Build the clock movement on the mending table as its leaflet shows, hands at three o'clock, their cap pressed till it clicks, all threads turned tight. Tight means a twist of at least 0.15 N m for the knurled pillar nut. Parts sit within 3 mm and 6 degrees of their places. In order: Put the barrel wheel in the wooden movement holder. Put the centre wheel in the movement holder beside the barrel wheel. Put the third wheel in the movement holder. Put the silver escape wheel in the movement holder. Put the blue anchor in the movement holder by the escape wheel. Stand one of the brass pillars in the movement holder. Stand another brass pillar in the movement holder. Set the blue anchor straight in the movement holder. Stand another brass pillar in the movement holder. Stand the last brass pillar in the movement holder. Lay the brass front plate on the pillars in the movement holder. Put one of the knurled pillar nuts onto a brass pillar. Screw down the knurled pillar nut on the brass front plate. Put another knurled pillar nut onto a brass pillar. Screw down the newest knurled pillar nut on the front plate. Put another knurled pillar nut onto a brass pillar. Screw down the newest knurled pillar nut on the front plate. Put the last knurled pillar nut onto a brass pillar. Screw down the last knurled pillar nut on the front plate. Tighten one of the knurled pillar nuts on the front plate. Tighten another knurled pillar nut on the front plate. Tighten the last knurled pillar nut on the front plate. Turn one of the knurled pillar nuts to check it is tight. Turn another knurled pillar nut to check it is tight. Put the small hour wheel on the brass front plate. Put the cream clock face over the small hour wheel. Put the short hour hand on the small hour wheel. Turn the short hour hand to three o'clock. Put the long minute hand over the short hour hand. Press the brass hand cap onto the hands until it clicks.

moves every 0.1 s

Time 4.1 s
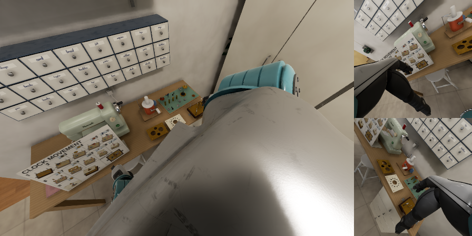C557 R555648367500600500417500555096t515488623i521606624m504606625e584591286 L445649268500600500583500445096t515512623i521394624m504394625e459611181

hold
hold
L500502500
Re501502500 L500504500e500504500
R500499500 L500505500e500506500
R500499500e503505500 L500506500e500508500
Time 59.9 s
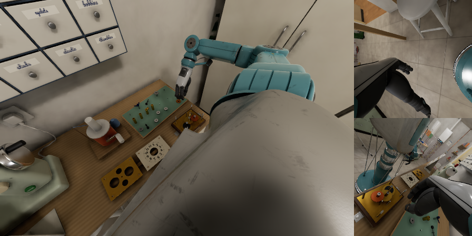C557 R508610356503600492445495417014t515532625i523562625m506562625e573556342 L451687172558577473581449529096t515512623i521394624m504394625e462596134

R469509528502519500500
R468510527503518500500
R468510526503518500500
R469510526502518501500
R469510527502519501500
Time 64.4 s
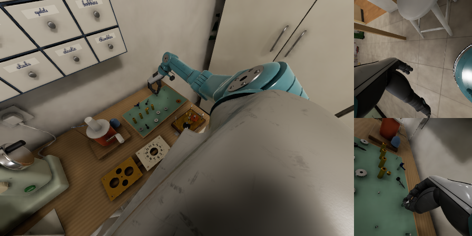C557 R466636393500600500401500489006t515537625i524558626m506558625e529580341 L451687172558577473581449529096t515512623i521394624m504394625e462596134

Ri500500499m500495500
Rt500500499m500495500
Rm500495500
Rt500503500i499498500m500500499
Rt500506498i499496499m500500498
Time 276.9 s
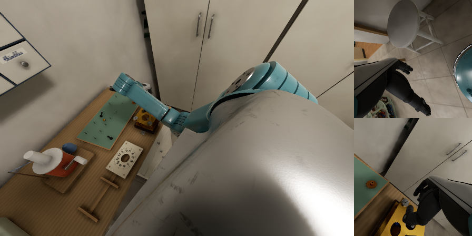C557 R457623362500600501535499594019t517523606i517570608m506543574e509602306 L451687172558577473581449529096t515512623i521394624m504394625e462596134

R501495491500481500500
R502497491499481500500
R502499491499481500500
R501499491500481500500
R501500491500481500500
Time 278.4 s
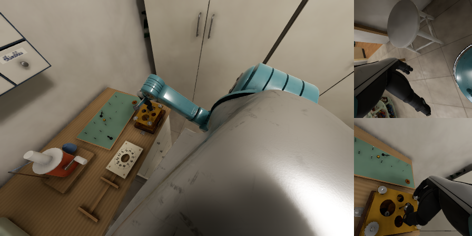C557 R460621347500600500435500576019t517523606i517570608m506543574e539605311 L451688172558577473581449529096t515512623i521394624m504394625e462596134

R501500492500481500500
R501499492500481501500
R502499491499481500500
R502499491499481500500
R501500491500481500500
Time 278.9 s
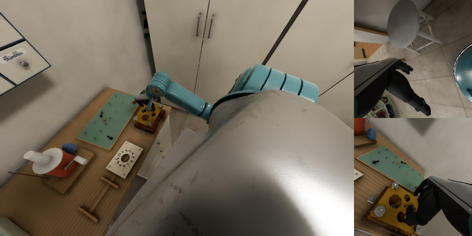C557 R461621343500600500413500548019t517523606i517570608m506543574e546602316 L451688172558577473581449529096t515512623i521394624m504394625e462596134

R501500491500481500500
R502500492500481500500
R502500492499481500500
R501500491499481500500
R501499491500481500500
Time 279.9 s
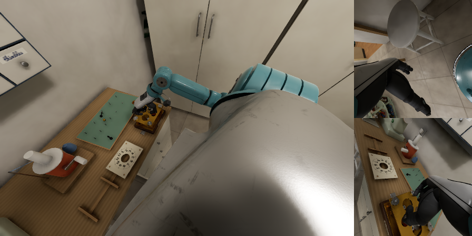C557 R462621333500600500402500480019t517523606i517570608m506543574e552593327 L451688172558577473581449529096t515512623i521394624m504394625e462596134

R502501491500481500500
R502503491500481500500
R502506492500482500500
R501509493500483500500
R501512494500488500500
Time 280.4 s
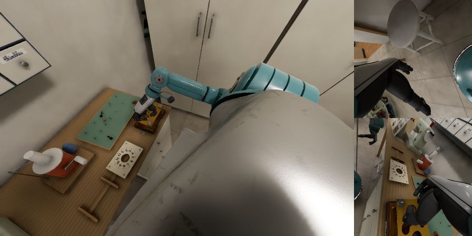C557 R463622329500600500413500451019t517523606i517570608m506543574e550591330 L451688172558577473581449529096t515512623i521394624m504394625e462596134

R501515496500493500500
R501512498
R500505500500499500500
hold
hold
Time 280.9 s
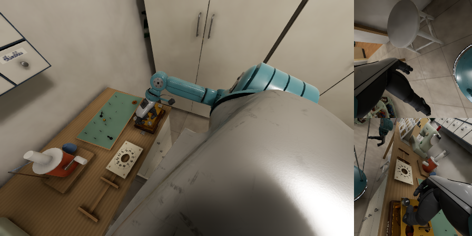C557 R463627328500600501418500442019t517523606i517570608m506543574e549591329 L451688172558577473581449529096t515512623i521394624m504394625e462596134

R501505499499500500500t500501500i500499500
R503509498
R502512498t501506499i501494498m500500498
R501511499t500501500i500498500m500500501
R500510500t501506499i501495498m500500498
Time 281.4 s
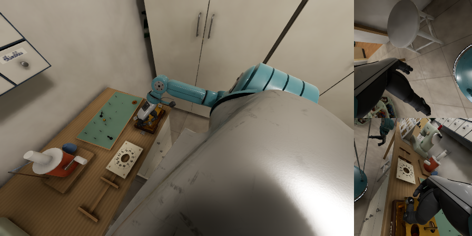C557 R464632328500600500418500442013t517526606i517566607m506543573e550592328 L451688172558577473581449529096t515512623i521394624m504394625e462596134

R500508500t500499501i500502501m500500501
R500505500
hold
hold
R500499501t500504500i500495500
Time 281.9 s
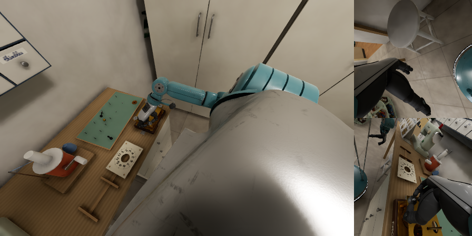C557 R464634328500600500418500442014t517527606i518568607m506543574e550593327 L451688172558577473581449529096t515512623i521394624m504394625e462596134

R500497501
R500497500
Rt500498500i500495500
Rt501502499i501497499
R500499500500501500500t501510496i502491495m500500497
R501500500500508500500t502517492i503485491e504504494
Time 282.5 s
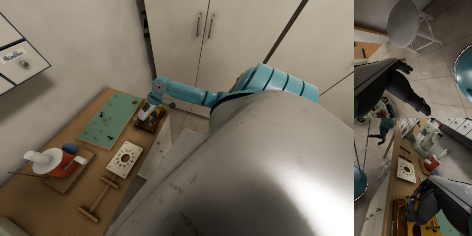C557 R464633328500600500417500444008t517530606i518562607m506543573e550593327 L451687172558577473581449529096t515512623i521394624m504394625e462596134

R501500500500515500500t502518491i503484490m500500497
R500499500500518500500t503519491i504482490m500500497
R500499500500519500500m500500497
R500500499500519500500m500500497
R500500500500519500500t503517491i503483490m500500497
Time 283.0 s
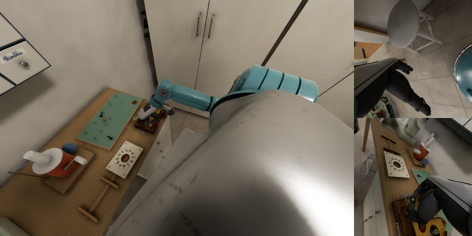C557 R464633328500600500404500474007t516530607i518562608m506543568e555596322 L451687172558577473581449529096t515512623i521394624m504394625e462596134

R500500500500519500500t503515492i503486492m500500497
R500500500500519500500t503516492i502484491m500500497
R500500498500519500500t504518490i500483489m500500497
R500500500500520500500t505519490i502482489m500501498e499512479
R500500500500519500500m500501498
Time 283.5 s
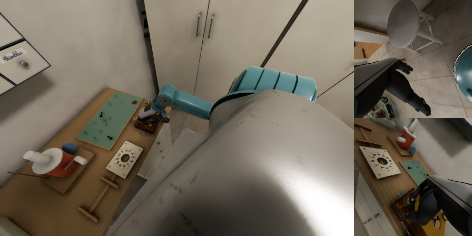C557 R465632328500600499400500509007t515530607i518562608m506544564e557600314 L451687172558577473581449529096t515512623i521394624m504394625e462596134

R499500499500519500500
R499500499500519500500t506519489m500501499
R499500499500519500500
R499500499500519500500
R499500499500520500500
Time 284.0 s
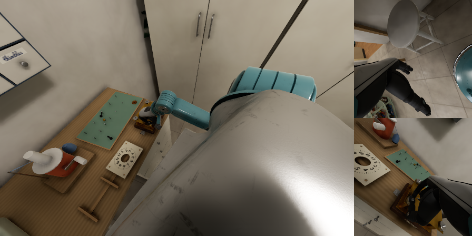C557 R465632328500600500409500542007t514531607i519561608m506545563e554605303 L451687172558577473581449529096t515512623i521394624m504394625e462596134

R499501499500520500500
R499501499500519500500
R498500499500519500500
R498501499500519500500t508519489
R498501499500519500500e486505486
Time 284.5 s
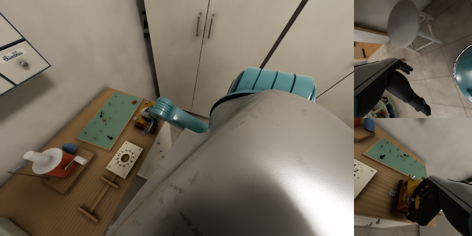C557 R465632328500600500429500570007t513531607i519561608m506545563e549609292 L451687172558577473581449529096t515512623i521394624m504394625e462596134

R498501499500519499500e488502494
R498501499500520499500e489501500
R498501499500519500500e489501501
R498501499500514500500e491502501
R497501499500510500500
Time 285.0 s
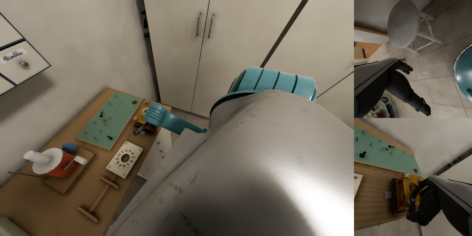C557 R466632328500600500452500588007t513531607i519561608m506545563e544610291 L451687172558577473581449529096t515512623i521394624m504394625e462596134

R497501500500508500500t510519489e493500501
R498501500500507500500
R498501500500506499500e494500503
R498501500500507499500
R498501500500507500500e493500503
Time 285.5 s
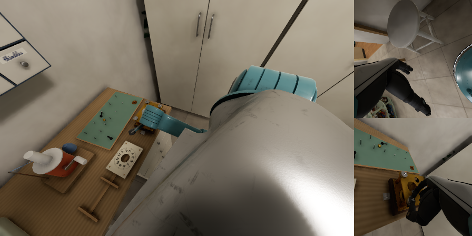C557 R466633328500600500464500593007t513531607i519561608m506545563e542610291 L451687172558577473581449529096t515512623i521394624m504394625e462596134

R498501500500507500500t511519488i502483490
R498501500500506499500e493500504
R497501500499507499500
R497501500499507500500e493500503
R497501500500507500500
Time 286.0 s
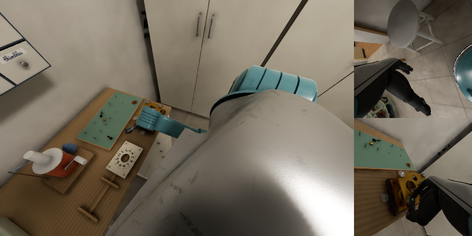C557 R466633328500600500474500597007t514531607i518561608m506545563e540610292 L451687172558577473581449529096t515512623i521394624m504394625e462596134

Rt511520488i503484491
hold
hold
Ri500483489
R499500500
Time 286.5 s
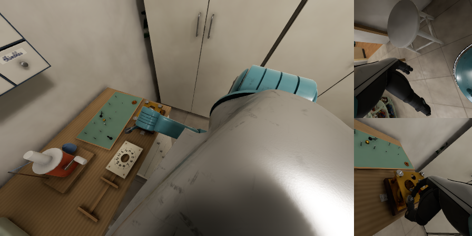C557 R466633328500600500477500597007t516531607i521561608m506545563e539610292 L450687172558577473581449529096t515512623i521394624m504394625e462596134

hold
hold
hold
R500500500500500500500
hold
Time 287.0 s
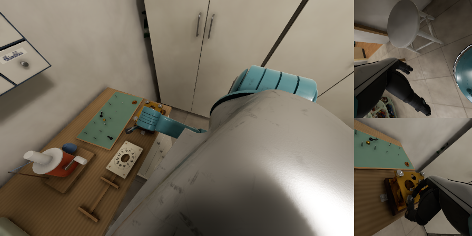C557 R467633328500600500476500597007t517531607i520562608m506545563e540610292 L451687172558577473581449529096t515512623i521394624m504394625e462596134

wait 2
Rt508520489i501483490
Rt504510495i500492496
Rt499500500i499500500
Rt499499500i499501500
Rt500498500i500502500
Rt500497500i500502500
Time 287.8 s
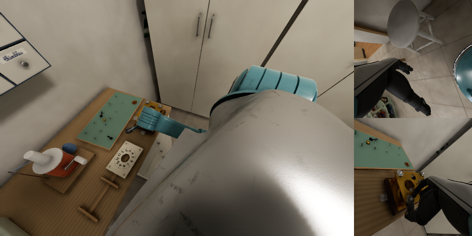C557 R467632328500600500476500597009t516529607i520563609m506545563e540610292 L451687172558577473581449529096t515512623i521394624m504394625e462596134

Rt500496500i500503500
Rt500495500i499505500m500499505
Rt500498499i498504499m500499506
Rt501500499m500500506
Rm500500506
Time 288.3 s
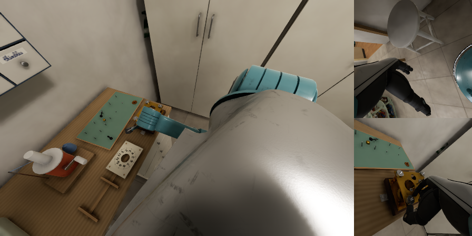C557 R467632328500600500476500597016t517525607i518568608m506544568e540610292 L451687172558577473581449529096t515512623i521394624m504394625e462596134

R498500500500497500500m500500505
R495500500500493500500m500499504
R495500500500488500500m500499503
R498500499500484500500
R500500500500482500500
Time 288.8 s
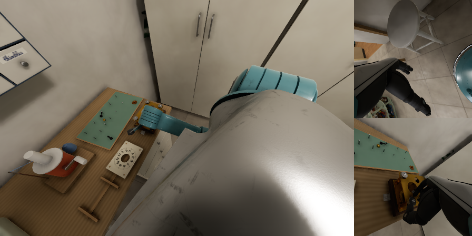C557 R465632328500600500461500592015t517526606i518568608m506543574e543610295 L451687172558577473581449529096t515512623i521394624m504394625e462596134

R500500500500481500500
R500500501499481500500
R500500501499481500500
R500500500500481500500
R500500500500482501500
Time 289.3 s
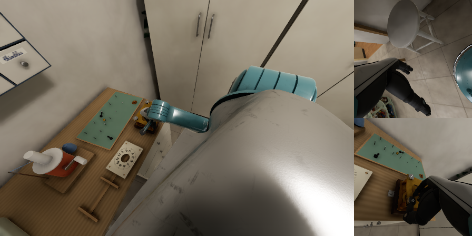C557 R465633328501600500432501573015t517526606i518568608m506543574e551606304 L451687172558577473581449529096t515512623i521394624m504394625e462596134

R500500500500482501500
R500500500500481500500
R499500500500482500500
R499500501499482500500
R500500501499484500500
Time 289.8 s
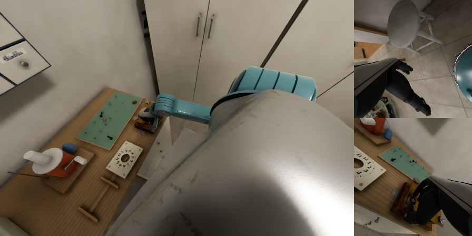C557 R465633328500600500413500550015t517526606i518568608m506543574e557600313 L451687172558577473581449529096t515512623i521394624m504394625e462596134

R500500501500488500500
R500502500500493500500
R500504499
R500504500500499500500
hold
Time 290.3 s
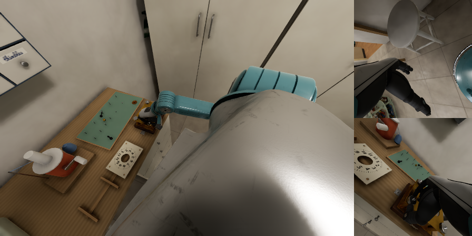C557 R465633328501600500406501535015t517526606i518568607m506543574e559598317 L451687172558577473581449529096t515512623i521394624m504394625e462596134

R500502500i499500501
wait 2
R501500500t500505500i500496501
R501498500
R500497500i500495500
Rt500498500i501495500
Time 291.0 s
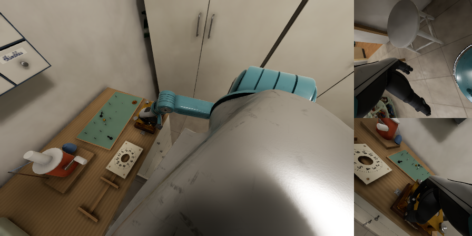C557 R465633328501600500406501535010t517529607i518564608m506543574e559597317 L451687172558577473581449529096t515512623i521394624m504394625e462596134

Ri501495500
Rt500499499i500499500
R500500500500505500500t501508497i501494496m500500498
R501500500500513500500t501515494i502488492m500500497
R501500500500518500500t502519491i503484489m500500497
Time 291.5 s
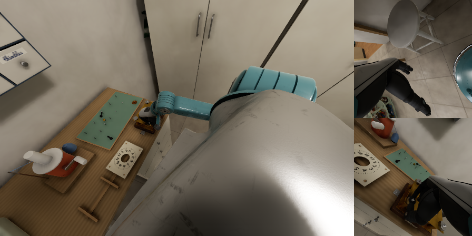C557 R465633328500600500410500543008t517529606i518561608m507543573e558599314 L451687172558577473581449529096t515512623i521394624m504394625e462596134

R501500500500519500500m500500497
R500500500500519500500t504519491i504481489m500500497
R499500499500519500500m500500497
R499501500500519500500t505519490i501481488m500500497
R500501500500520500500e487509484
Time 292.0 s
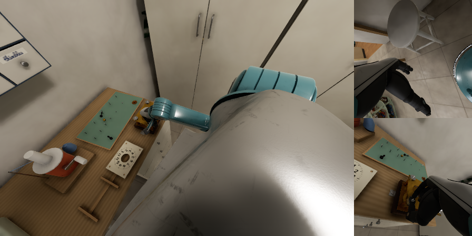C556 R465632328500600499427501568007t513530607i518562608m507543569e552605305 L451688172558577473581449529096t515512623i521394624m504394625e462596134

R500501500500517500500t507519489m500500497
R499501499500511500500
R499501499501507500500m500500497
R498501499500507500500
R498501499500507500500
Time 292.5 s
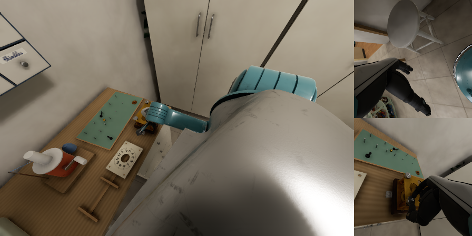C557 R465632328500600499445500584006t512530607i519561608m507543564e548608300 L451687172558577473581449529096t515512623i521394624m504394625e462596134

R498501499500506500500t509519489i503482489m500501499
R498501499500509500500
R498501499500515500500
R498501499500515500500
R497502499500511500500
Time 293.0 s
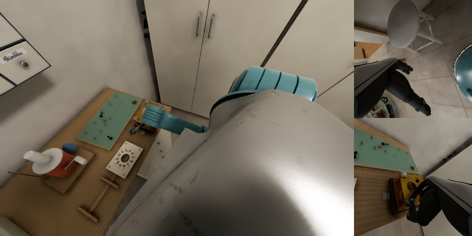C557 R466632328500600499463501593006t511531607i519561608m507544563e543610295 L451688172558577473581449529096t515512623i521394624m504394625e462596134

R497502499500508499500
R497502499500507499500
R497502499500506500500t511519488m500501499e494501500
R497502499500506500500
R497501499500505500500e495500502
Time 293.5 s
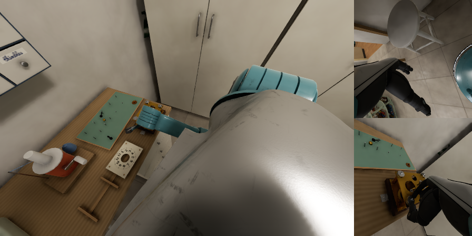C557 R466632328500600499474501597006t511531607i518560608m507545563e540610293 L451687172558577473581449529096t515512623i521394624m504394625e462596134

hold
hold
R499500500t512519488i503483490
hold
hold
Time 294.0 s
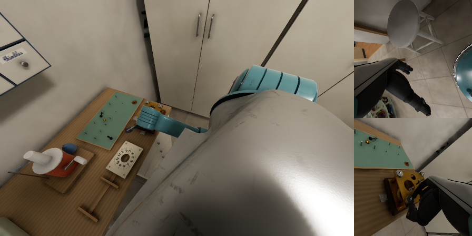C557 R467632328501600499477501597006t513531608i519560608m507545563e540610294 L451687172558577473581449529096t515512623i521394624m504394625e462596134

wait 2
Rt507511495i501490495
Rt501501500i500499500
Rt500499500i500501500
Rt500498500i500502500
Rt500497501i500503500
Rt501496501i500503500
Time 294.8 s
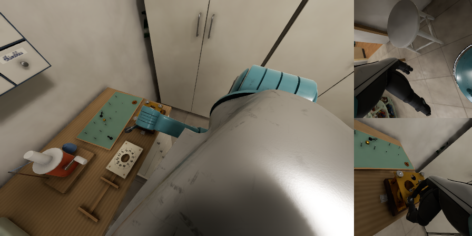C557 R466632328500600499477501597008t512530608i519562608m507545563e540610294 L451687172558577473581449529096t515512623i521394624m504394625e462596134

Rt502494500i499506499m500499504
Rt504494499m500499506
Rt504499498
Ri499501500m500500506
R499500500500498500500m500500506
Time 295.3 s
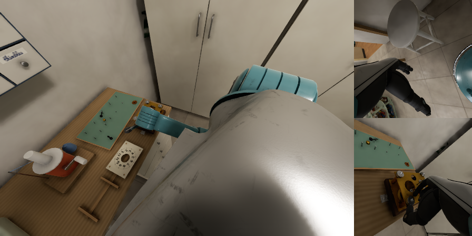C557 R466632328500600499477501597016t517524607i518568607m507544569e540610294 L451687172558577473581449529096t515512623i521394624m504394625e462596134

R498501499500494500500
R497501499500489500500
R498500500500484500500
R499500501500482500500
R500500501500481500500
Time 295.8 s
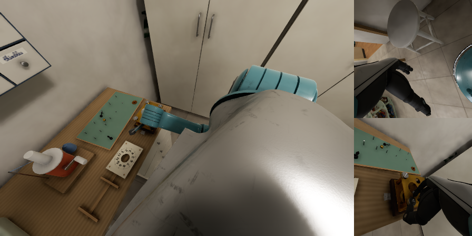C557 R465632328501600500456501590015t517525606i517568608m506544574e544609298 L451687172558577473581449529096t515512623i521394624m504394625e462596134

R500500500500481501500
R500500500500481501500m500499501
R500500500500481500500
R500499500500481500500
R500500500500482500500
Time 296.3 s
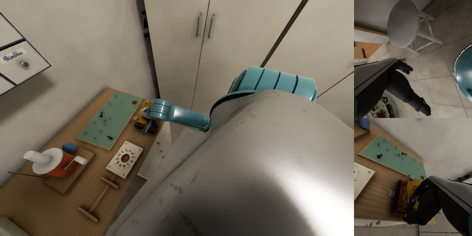C557 R465632328501600500430500572015t517525606i517568608m507543574e553604307 L451687172558577473581449529096t515512623i521394624m504394625e462596134

R500500501500482500500
R500500501499482500500
R500500501499482500500
R499501500500484501500e509486519
R499501500500487501500
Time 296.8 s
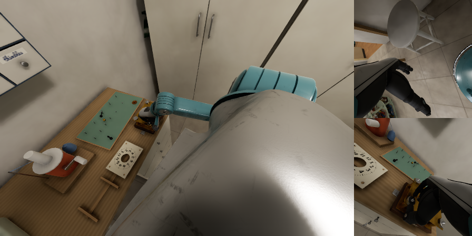C557 R465632328501600500411501545015t517525606i517568608m507543575e558598316 L451687172558577473581449529096t515512623i521394624m504394625e462596134

R500502500500491500500
R500503500
R500504500
hold
hold
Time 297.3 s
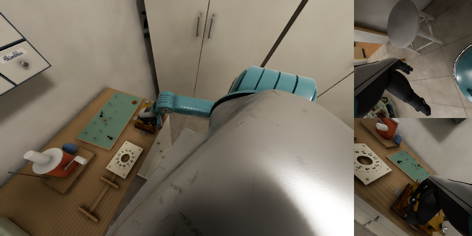C557 R465634328500600500406500535015t517525606i517568607m507543575e559596319 L451688172558577473581449529096t515512623i521394624m504394625e462596134

R500499500t500502500i500498501
R500497500t500505500i500496501
R500497500t501505500i501495500
Rt500501500i500495500
Rt500498500i501495500
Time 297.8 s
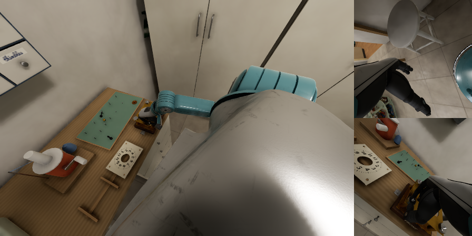C557 R465633328500600500407500535010t517528607i518563608m507543574e559596319 L451687172558577473581449529096t515512623i521394624m504394625e462596134

R500499500500501500500t500498499i501495500
R500500500500507500500t500500499i500499499
R501500500500515500500t501508497i501494496m500500498
R501500500500519500500t501515494i502488492m500500497
R501500500500519500500t502519492i503483490m500500497
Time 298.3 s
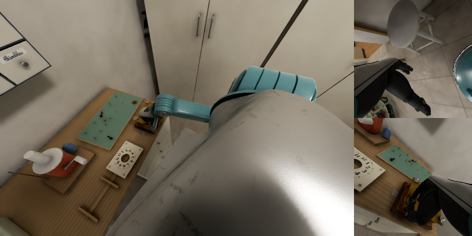C556 R465633328500600500416500554008t516529606i518561608m507543572e557600314 L451688172558577473581449529096t515512623i521394624m504394625e462596134

R500500500500519500500m500500497
R500501500500519500500m500500497
R499501500500514500500i502482488m500500497
R499501500500509500500t505517490m500500497
R500501501500507500500
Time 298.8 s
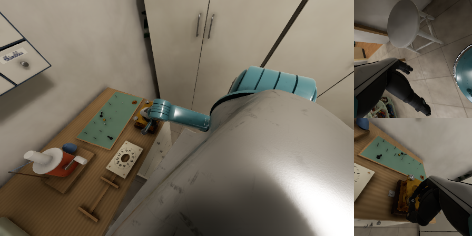C556 R465632328500600499432500573007t513530607i518561608m507543568e552605306 L451688172558577473581449529096t515512623i521394624m504394625e462596134

R500502501500507500500t507517490m500500497
R499502500500507500500
R499502500500507499500i504483489m500500497
R499502500500511499500
R498502500500516500500
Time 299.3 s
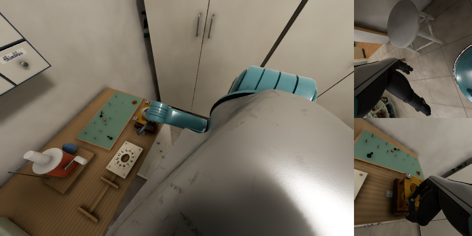C557 R465632328500600499445501584007t513530607i518561607m507543564e549607302 L451688172558577473581449529096t515512623i521394624m504394625e462596134

R498502499500519500500t507517490m500501499
R498502500501520500500
R499500500500499500500
hold
hold
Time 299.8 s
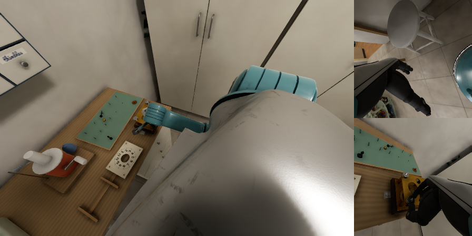C557 R466632328500600499453501588007t513530607i518561607m507544563e546608298 L451687172558577473581449529096t515512623i521394624m504394625e462596134

Rt508517490i504484491m500501499
hold
R500500500
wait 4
R500500500
hold
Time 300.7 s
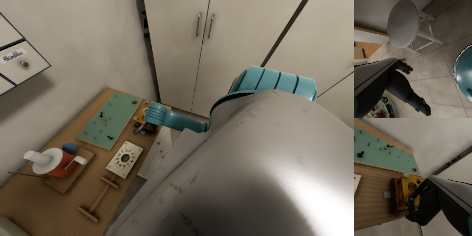C557 R466632328500600499453501588007t515531607i518561608m507545563e547608299 L451687172558577473581449529096t515512623i521394624m504394625e462596134

Rt507517488
hold
Rt505511494i502490495
Rt501502499i500498499
Rt500499500i500501500
Rt500498500
Rt500497501i500502500
Rt500496501i500503500
Rt500492499i499509500m500499503
